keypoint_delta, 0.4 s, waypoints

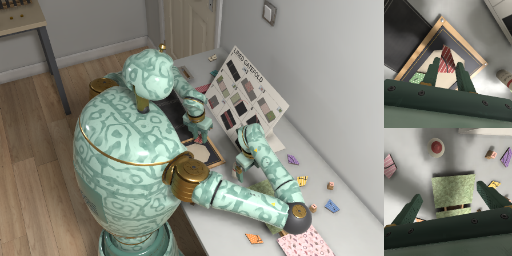R 229 1139 878, 16 98 13, 78 -20 59, 110. L 43 1199 1083, 13 99 1, 81 -10 -58, 33. Base. Camera 1270, 1 73 69, 100 -1 0

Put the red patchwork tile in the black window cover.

R500500500 L536522448458507489479497500 B500500500
